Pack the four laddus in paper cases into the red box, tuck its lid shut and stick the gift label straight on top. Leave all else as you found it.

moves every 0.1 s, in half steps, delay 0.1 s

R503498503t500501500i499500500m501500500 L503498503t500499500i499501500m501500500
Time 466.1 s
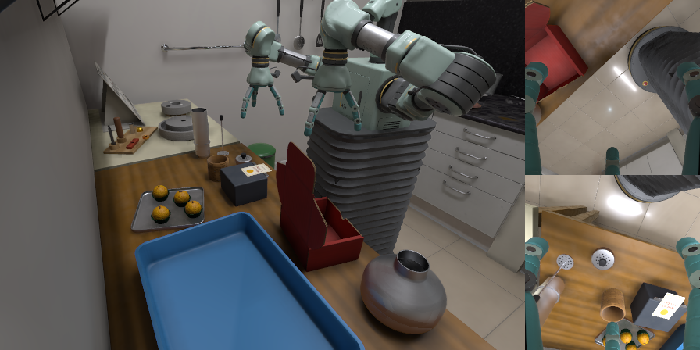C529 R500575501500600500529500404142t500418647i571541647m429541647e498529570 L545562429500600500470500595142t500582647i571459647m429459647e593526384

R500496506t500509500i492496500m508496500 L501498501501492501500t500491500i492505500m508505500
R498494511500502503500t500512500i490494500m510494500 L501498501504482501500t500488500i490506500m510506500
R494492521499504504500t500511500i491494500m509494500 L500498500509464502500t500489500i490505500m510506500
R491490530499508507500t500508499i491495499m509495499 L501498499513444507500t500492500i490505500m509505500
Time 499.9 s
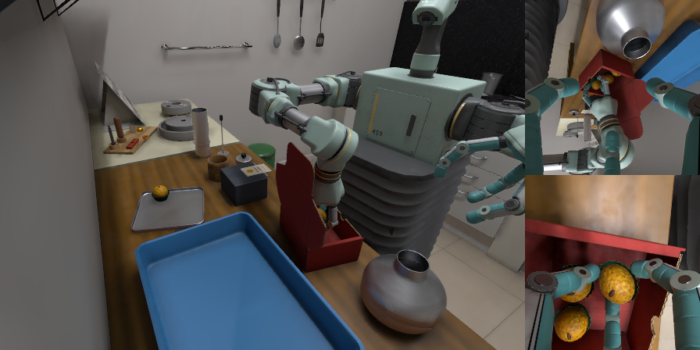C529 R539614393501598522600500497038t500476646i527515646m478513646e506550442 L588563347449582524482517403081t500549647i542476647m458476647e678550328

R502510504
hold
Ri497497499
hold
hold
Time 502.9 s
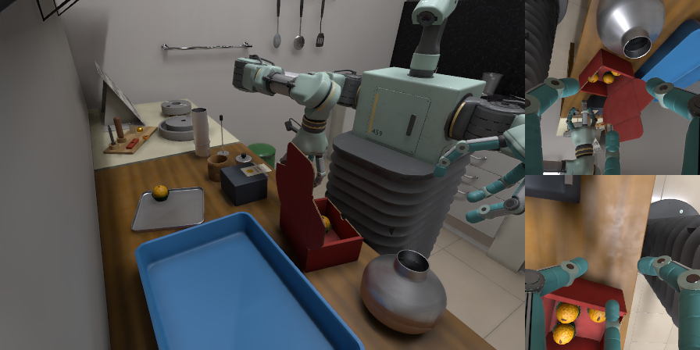C529 R531598423494599511599505512062t500461646i534520646m466519647e493539469 L588563347448582524482517403081t500549647i542476647m458476647e678550328

R366490548493486505500
R353488535493486505500
R348486531493488505500
R347488530495488506500
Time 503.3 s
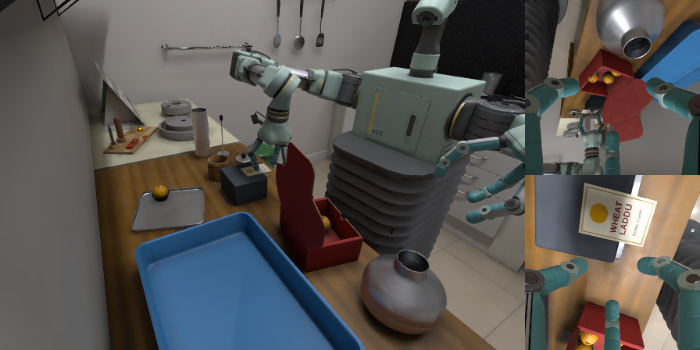C529 R506596431491599506598508520062t500461646i534520646m466519647e489537492 L588563347448582524482517403081t500549647i542476647m458476647e679550328

R348490526495488506500
R346496519493486507500
R347502506492486506500
R348508496493486507500
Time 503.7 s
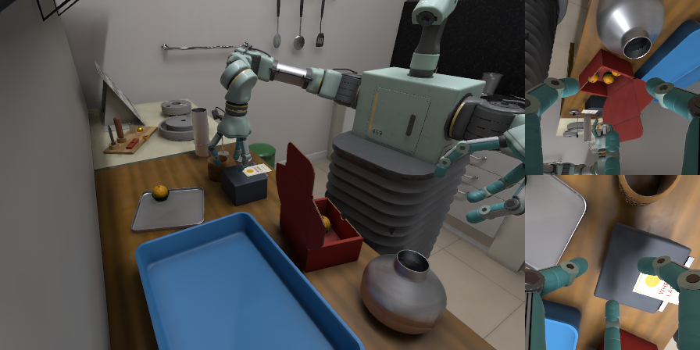C529 R481595435488599502596511526062t500461646i534520646m466519647e489536504 L588563347448582524482517403081t500549647i542476647m458476647e679550328

R348514487493486507500
R351518482492486509500
R353520479492486509500
R370530481492486509500
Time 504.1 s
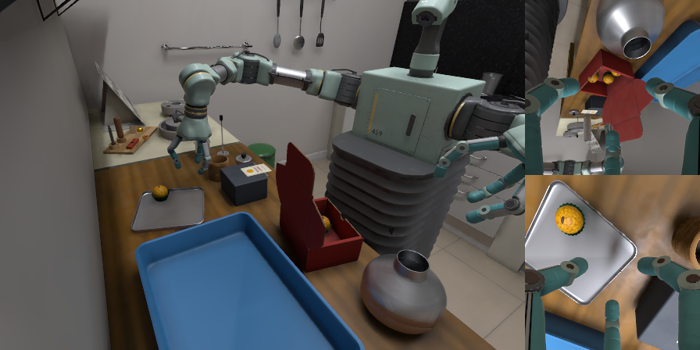C529 R448598433485599496592516535062t500461646i534520646m466519647e488539501 L588563347449582524482517403081t500549647i542476647m458476647e679550328

R396540483493490507500
R430548487496494504500
R463544490499496504500
R486532492
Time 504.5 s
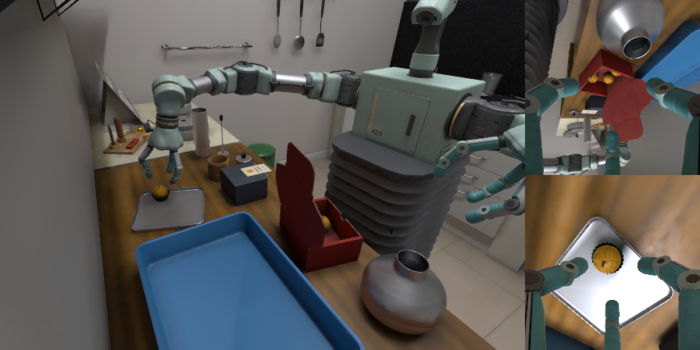C529 R430604430482598492590520539062t500461646i534520646m466519647e487546489 L588563347449582524482517403081t500549647i542476647m458476647e679550328

hold
hold
hold
hold
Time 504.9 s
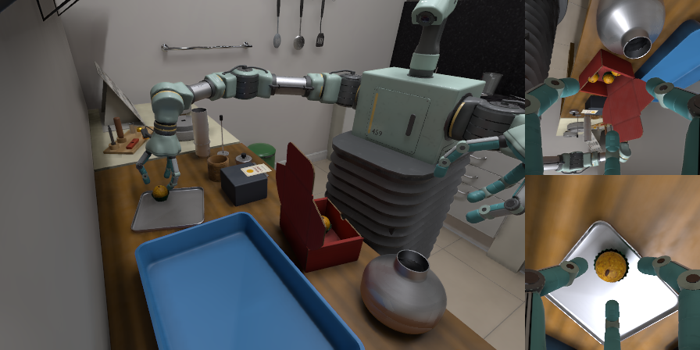C529 R428609429481598491589521540062t500461646i534520646m466519647e487548486 L588563347449582524482517403081t500549647i542476647m458476647e679550328

hold
R504500501
hold
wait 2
R500512500t500504500i497498500m504498499
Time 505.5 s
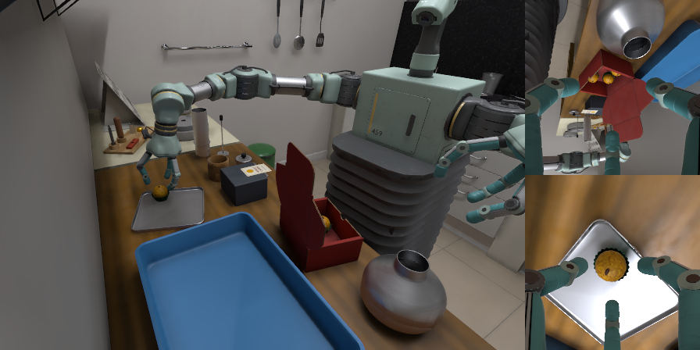C529 R429609429481598491589521540062t500461646i534520646m466519647e487549487 L588563347449582524482517403081t500549647i542476647m458476647e679550328

R497526497t500505500i496498500m505497500
R493544496i496498500
R491546495t500505500i496498500m504498500
R494538497t500505500i496498500m505498500
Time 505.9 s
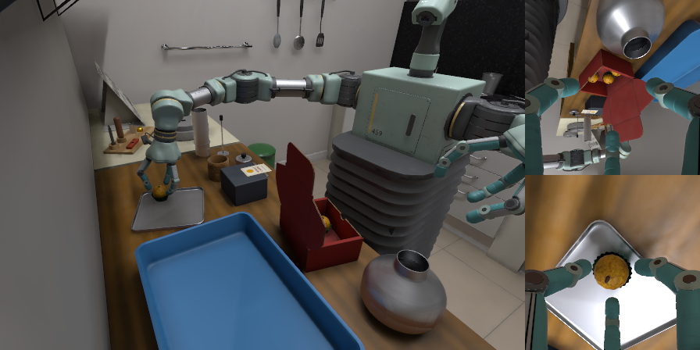C529 R427615428481598491589521540053t500466646i530518646m471517647e488551485 L588563347449582524482517403081t500549647i542476647m458476647e679550328

R497520500t500505500i496497500m505497500
R500508503t500505500i496497500m505497500
Rt500499500i499499500m501500500
Rt500503499i496498499m505497498
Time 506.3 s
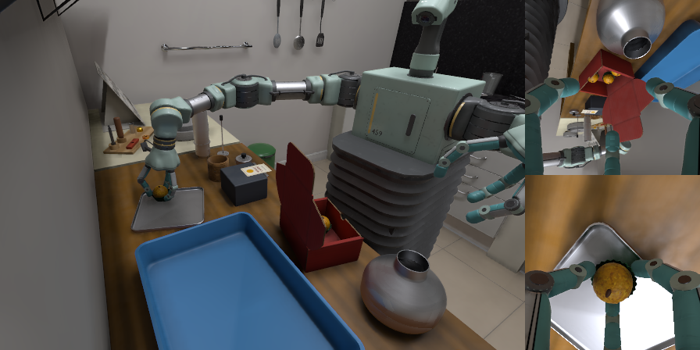C529 R427619427481598491589521540045t500470647i527516647m474515647e488555483 L588563347449582524482517403081t500549647i542476647m458476647e679550328

Rt500506498i493496498m508495497
R501498501m507496497
R501496501i493496498m507496498
R501488501
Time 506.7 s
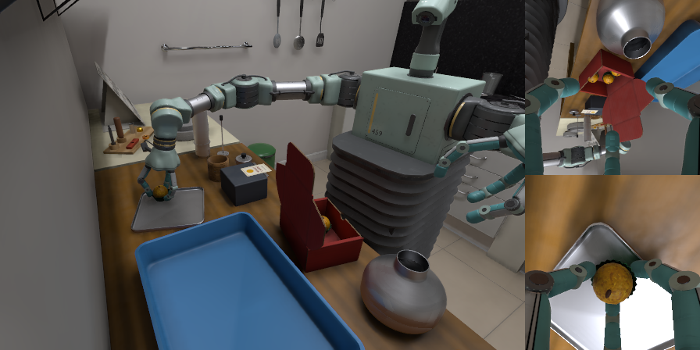C529 R427619427481598491589521540043t500471646i526515647m476514646e488555483 L588563347449582524482517403081t500549647i542476647m458476647e679550328

R503474503
R511454502499500499500
R527438503
R557430501501502496500
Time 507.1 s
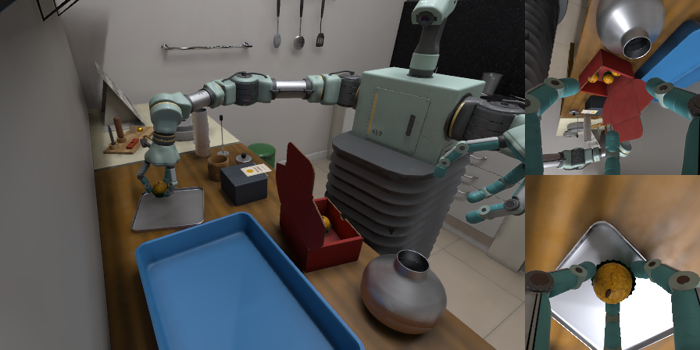C529 R427615427481598491589521540042t500471646i526515647m476514647e488553483 L588563347449582524482517403081t500549647i542476647m458476647e679550328

R588428499503502494500
R616430498502502491500
R633434498501504490500
R641436497502504489500
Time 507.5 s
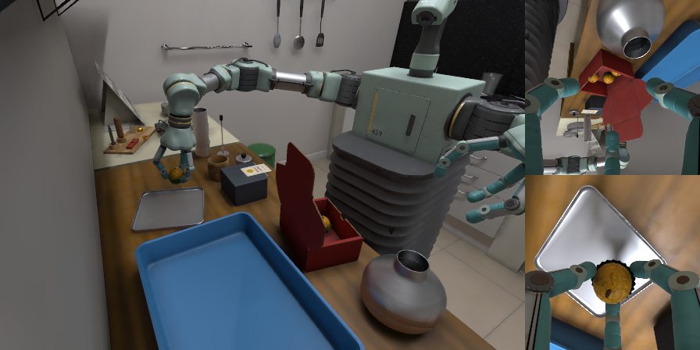C529 R441603427484598492590518540042t500471646i526515646m476514646e487544492 L588563347449582524482517403081t500549647i542476647m458476647e679550328

R644438497502504489500
R646442496502502489500m505496498
R647448494502502489500
R650456491502504489500
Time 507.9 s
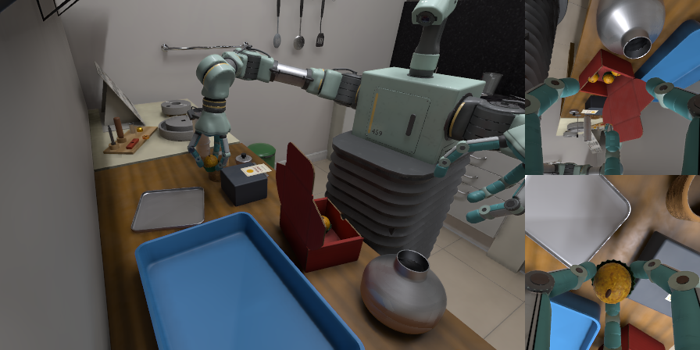C529 R471591426490599494592512538041t500471646i526515646m476514646e489536499 L588563347449582524482517403081t500549647i542476647m458476647e679550328

R651464490502504489500
R654470490502504489500
R654472490502502489500
R654474490502502489500
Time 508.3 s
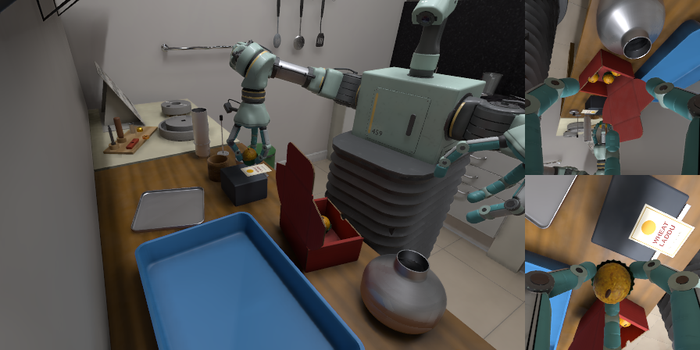C529 R498584424496600496593505535041t500471646i525515646m476513646e490532497 L588563347449582524482517403081t500549647i542476647m458476647e679550328

R652476488501502490500
R642486476502504489500
R629498458502504489500
R603520429504504487500
